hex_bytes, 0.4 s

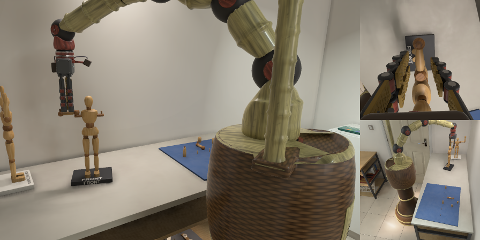R -428 206 1032, 0 100 0, -24 0 97, 35. Base. Camera 1341, 1 24 97, 100 -3 0

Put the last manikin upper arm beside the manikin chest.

5F08C74B17F97FE915BB4800800800
